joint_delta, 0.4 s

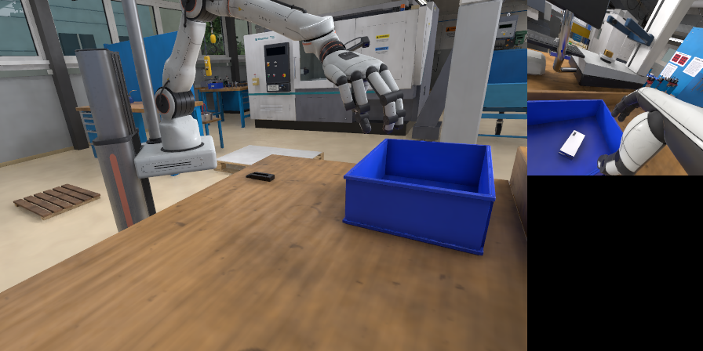R joints 44 26 89 -67 39 81, 546 -590 211, 19 -24 -95, -3 -97 23, 90, tips 22 11 177, 33 122 178, 9 122 178, -14 57 94, -30 55 85. Torso joints 518. Camera 166 -1186 346, 17 92 -34, 98 -20 -7

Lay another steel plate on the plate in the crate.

done
